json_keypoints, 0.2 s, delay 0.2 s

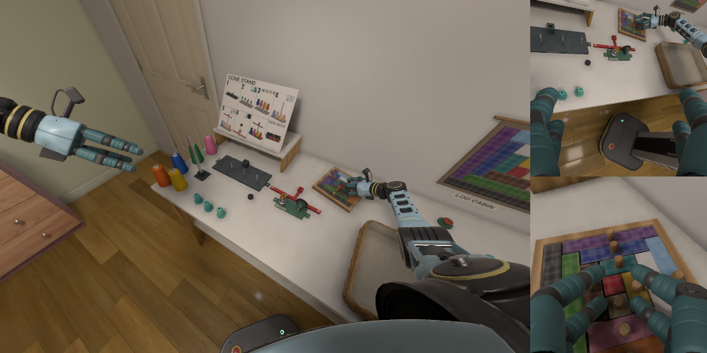R 538 -574 46, 78 17 -60, 21 -98 -1, 24, tips 19 -20 132, 19 20 131, -19 20 131, -19 -20 131. L 522 175 435, 2 -74 -68, -82 -40 41, 112, tips 19 66 131, 19 -66 131, -19 -66 131, -19 66 131. Base. Camera 130 -25 698, 65 -21 -73, -31 -95 0
{"right": {"points": [444.3, -594.8, 118.1, 533.1, -552.8, 45.8, 542.3, -595.5, 45.6], "thumb": [18.6, -20.2, 131.5], "index": [18.6, 19.7, 131.4], "middle": [-18.6, 19.8, 131.1], "ring": [-18.6, -20.0, 131.2]}, "left": {"points": [520.0, 263.1, 515.8, 468.2, 148.6, 461.5, 576.7, 200.7, 408.0], "thumb": [18.6, 66.1, 131.0], "index": [18.6, -66.1, 131.0], "middle": [-18.6, -66.1, 131.0], "ring": [-18.6, 66.2, 131.0]}, "base": [0.0, 0.0, 0.000]}

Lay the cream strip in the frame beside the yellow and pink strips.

{"right": {"points": [444.6, -595.2, 126.2, 533.4, -553.0, 53.9, 542.7, -596.2, 53.7], "thumb": [18.6, -20.5, 131.7], "index": [18.6, 20.4, 131.5], "middle": [-18.6, 23.2, 131.6], "ring": [-18.6, -20.3, 130.7]}, "left": {"points": [520.1, 263.1, 515.8, 468.3, 148.6, 461.5, 576.8, 200.7, 407.9]}, "base": [0.1, 0.0, 0.000]}
